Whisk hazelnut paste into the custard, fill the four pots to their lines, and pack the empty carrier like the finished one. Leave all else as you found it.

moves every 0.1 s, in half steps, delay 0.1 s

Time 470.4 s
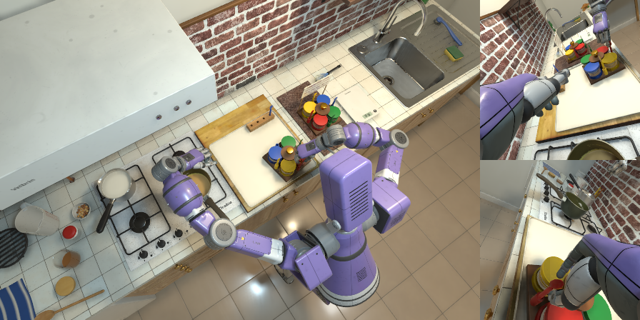C567 R581816381496600498401496485013t515527624i515566625m507544574r490540566e678789390 L467778359508600505435509424000t565405580i523420605m505416611r487421606e490750287

hold
hold
hold
hold
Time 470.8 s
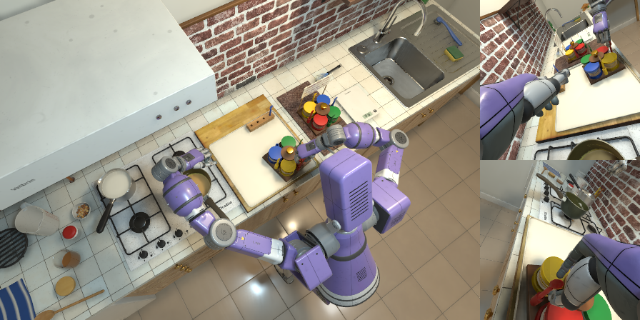C567 R581816381496600498401496485013t515527624i515566625m507544574r490540566e678789390 L467778359508600505435509424000t565405580i523420605m505416611r487421606e490750287

hold
hold
hold
hold
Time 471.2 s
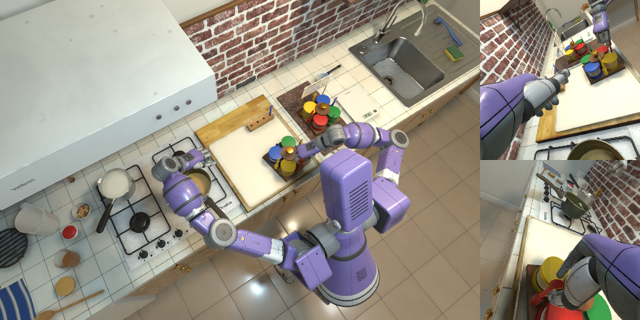C567 R581816381496600498401496485013t515527624i515566625m507544574r490540566e678789390 L467778359508600505435509424000t565405580i523420605m505416611r487421606e490750287

hold
hold
hold
hold
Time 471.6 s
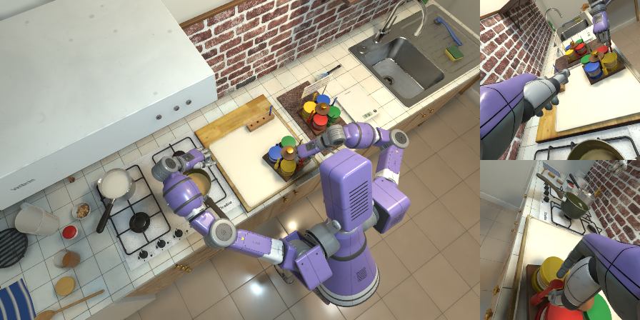C567 R581816381496600498401496485013t515527624i515566625m507544574r490540566e678789390 L467778359508600505435509424000t565405580i523420605m505416611r487421606e490750287

hold
hold
hold
hold
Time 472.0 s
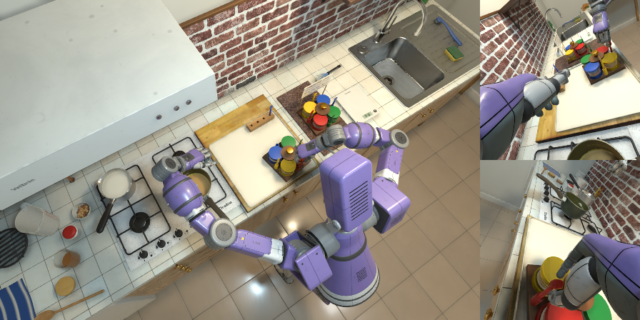C567 R581816381496600498401496485013t515527624i515566625m507544574r490540566e678789390 L467778359508600505435509424000t565405580i523420605m505416611r487421606e490750287

hold
hold
hold
hold
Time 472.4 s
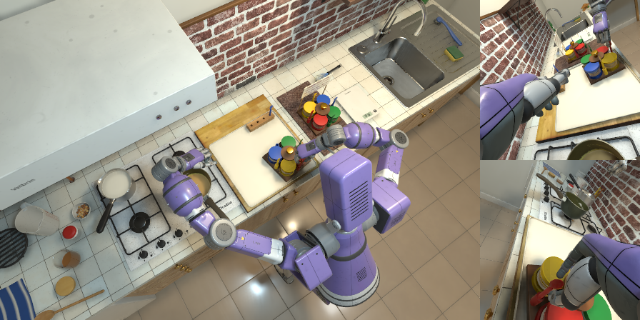C567 R581816381496600498401496485013t515527624i515566625m507544574r490540566e678789390 L467778359508600505435509424000t565405580i523420605m505416611r487421606e490750287

hold
hold
hold
hold
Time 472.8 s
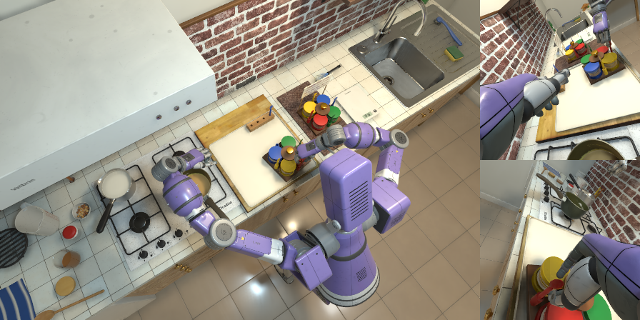C567 R581816381496600498401496485013t515527624i515566625m507544574r490540566e678789390 L467778359508600505435509424000t565405580i523420605m505416611r487421606e490750287

R499474504
R493450516500506500500
R482448547501518499500
R470464577500528497500
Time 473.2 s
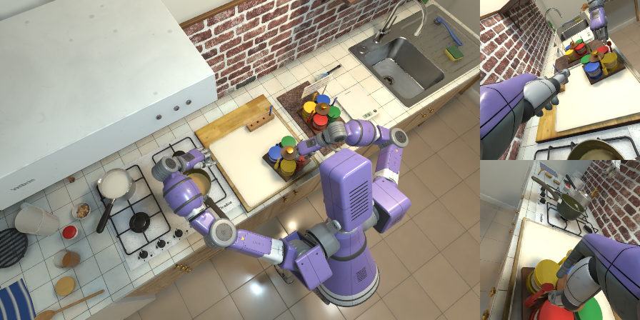C567 R580810384496600499401496488013t515527624i515566625m507544574r490540566e677787391 L467778359508600505435509424000t565405580i523420605m505416611r487421606e490750287

R462482597499536499500
R459496602500538500500
R460502604501540499500e458492515
R459504605501540499500
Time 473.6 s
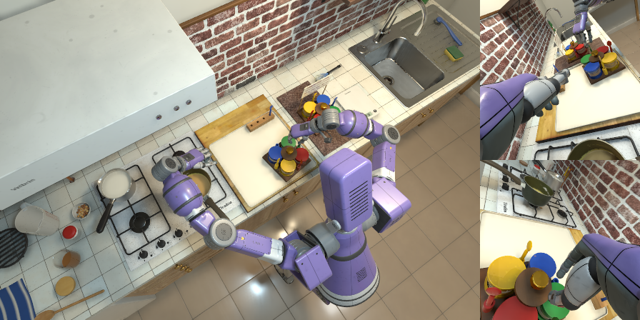C567 R572807404497600499401497514013t515527624i515566625m507544574r490540566e668786395 L467778359508600505435509424000t565405580i523420605m505416611r487421606e490750287

R459504605501540499500
R459506608501540499500
R459504608503542497500
R459504605503542497500
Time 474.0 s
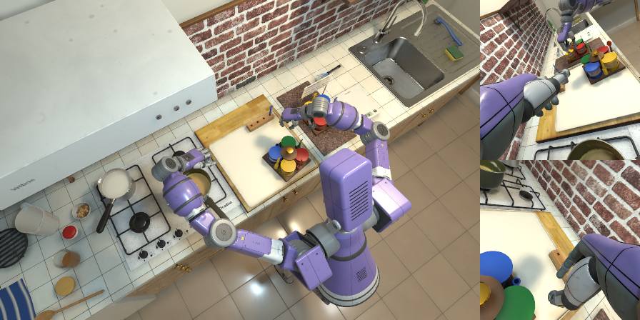C567 R564807426498600499409499541013t515527624i515566625m507544574r490540566e657784398 L467778359508600505435509424000t565405580i523420605m505416611r487421606e490750287

R459504602501540499500e428482505
R458504607503540500500e419474503
R459504608503540500500e408474497
R462506600503536497500
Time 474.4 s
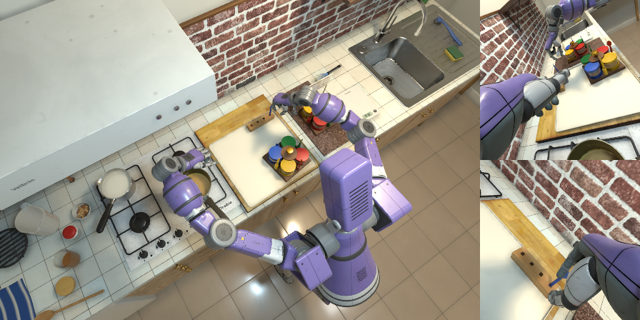C567 R556808447499600499424500565013t515527624i515566625m507544574r490540566e641780399 L467778359508600505435509424000t565405580i523420605m505416611r487421606e490750287

R471522573503528497500
R482536541504518499500
R495530520
hold
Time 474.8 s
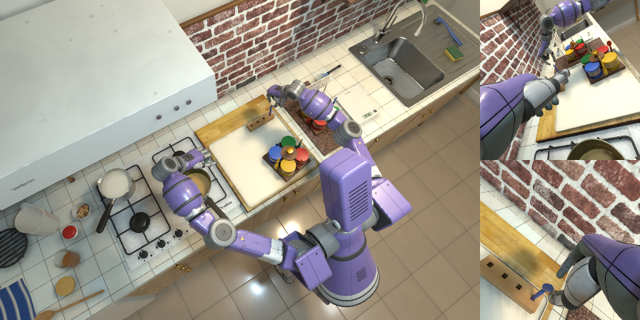C567 R551813460501600499437501577013t515527624i515566625m507544574r490540566e624778397 L467779359508600505435509424000t565405580i523420605m505416611r487421606e490750287

hold
hold
R497512494
R494524489499500501500t500503500i500497500
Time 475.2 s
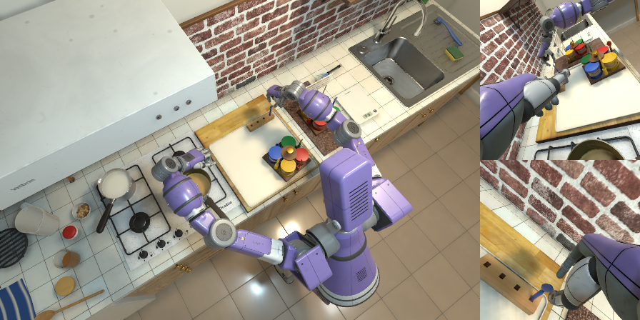C567 R551813461500600500437500578013t515527624i515566625m507544574r490540566e624779397 L467778359508600505435509424000t565405580i523420605m505416611r487421606e490750287

R496528490t500505500i500495500
R499526496i500495500
R501516499t500504500i501494500
Rt500504500i501494500
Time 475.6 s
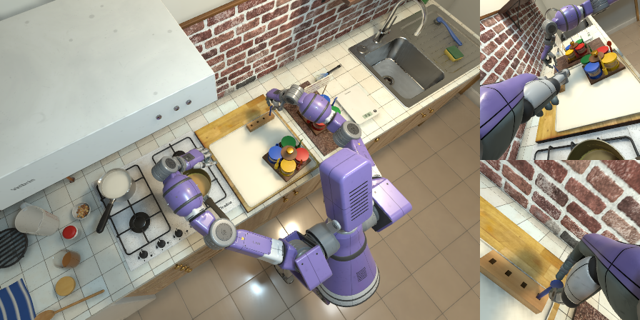C567 R550819459500600500437500578006t515532624i515562626m507544574r490540566e625782397 L467778359508600505435509424000t565405580i523420605m505416611r487421606e490750287

Rt500504500i501494500
Rt500504500i501494500
Rt500504500i501494500
Rt499504500
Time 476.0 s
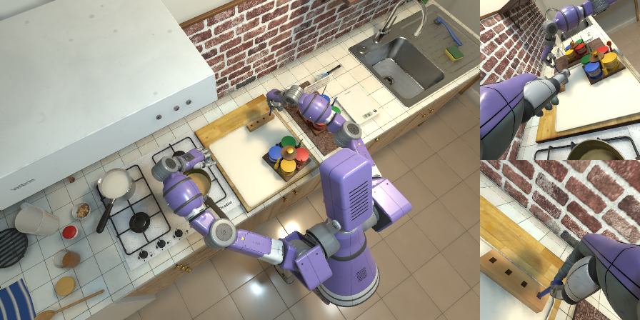C567 R550819459500600500437500578000t515536624i517555626m507544574r490540566e626782397 L467778359508600505435509424000t565405580i523420605m505416611r487421606e490750287

Rt500501499i500497499
Rt500505498i500494497m500500499r500500499
Rt501510496i501490496m500500497r500500497
Rt502514495i502492496
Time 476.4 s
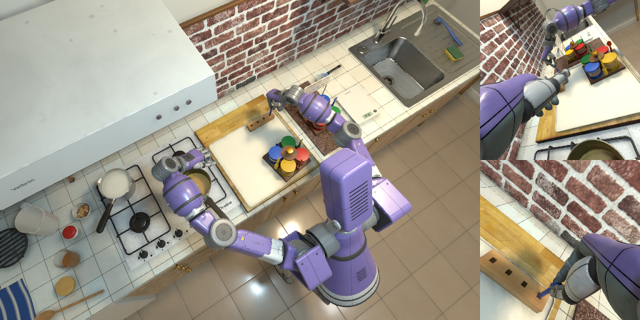C567 R550819459500600500437500578000t515535625i517550625m507544574r490540566e626782397 L467778359508600505435509424000t565405580i523420605m505416611r487421606e490750287

Rt502515495i501493497m500500497r500500497
Rt502513496i501494497m500500497r500500497
R500488500i501494497m500500497
R500466500i501494497m500500497r500500497
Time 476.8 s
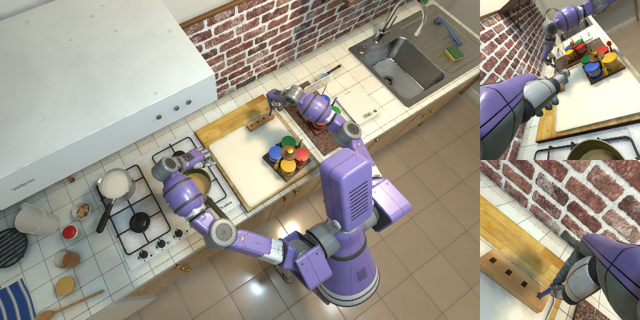C567 R550819459500600500437500578000t514535624i517550625m507544570r490540562e626782397 L467778359508600505435509424000t565405580i523420605m505416611r487421606e490750287

R500450500
R500448500i501494497m500500497r500501497
R500464500
hold
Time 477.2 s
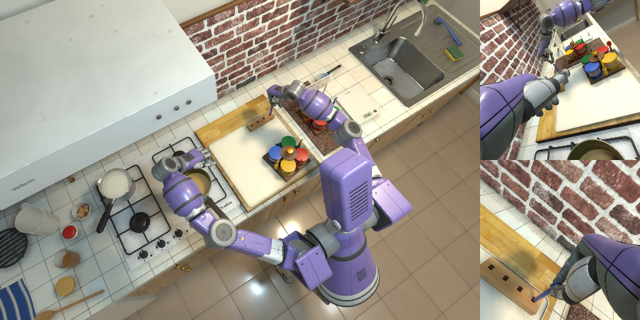C567 R550809459500600500437500578000t514535624i517550625m507544566r490541559e624778397 L467778359508600505435509424000t565405580i523420605m505416611r487421606e490750287

Rt503513496i501494497m500500497r500501498
hold
hold
hold
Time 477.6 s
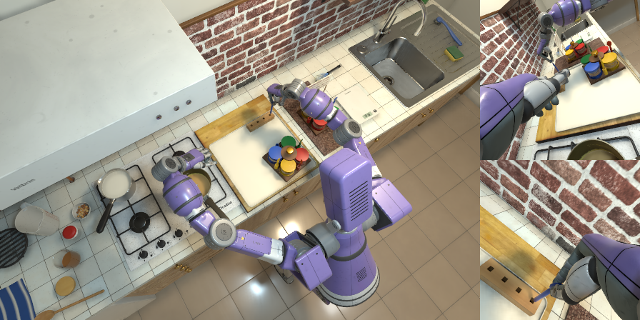C567 R550808459500600500437500578000t515535624i517550625m507544563r490542556e624777397 L467778359508600505435509424000t565405580i523420605m505416611r487421606e490750287

R499498496
R502494475
R508488449
R513484421e558502512
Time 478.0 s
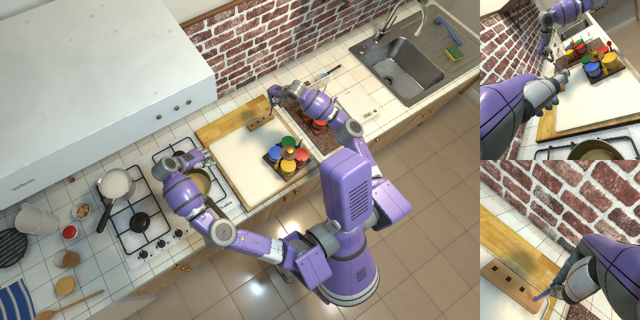C567 R550808456500600500437500578000t515535624i517550625m507544563r490542556e626777397 L467779359508600505435509424000t565405580i523420605m505416611r487421606e490750287

R513478401497502500500
R513476392
R511476388494500500500
R513478392
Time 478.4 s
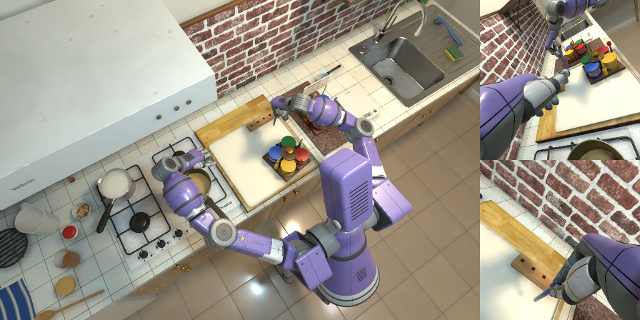C567 R553803435500600499438500578000t515535624i517550625m507544563r490542556e637778399 L467778359508600505435509424000t565405580i523420605m505416611r487421606e490750287

R513478395e521488501
R511480411496500499500
R508486435
R502492466t504514496i501495498m500501500r500501499
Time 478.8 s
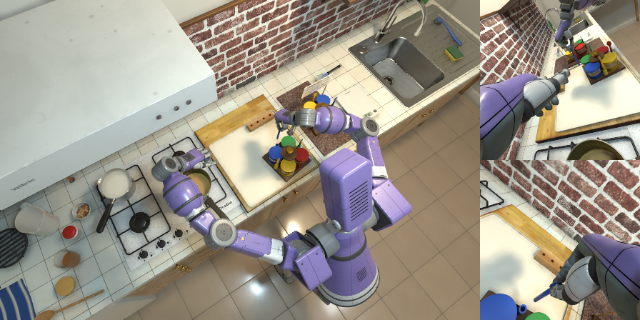C567 R555799415500600497438502578000t515535624i517550625m507544563r490542556e642777399 L467778359508600505435509424000t565405580i523420605m505416611r487421606e490750287

R501496487
hold
hold
R499516501499500499500
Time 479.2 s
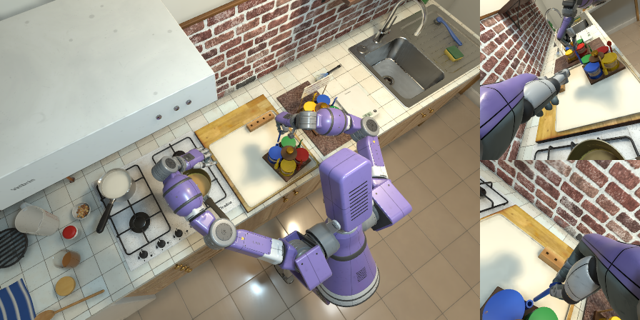C567 R556799412500600497438503578000t515536625i517550625m507545563r490543555e642776399 L467778359508600505435509424000t565405580i523420605m505416611r487421606e490750287

R499532501
R499538501497500497500
R499536501
R499522501
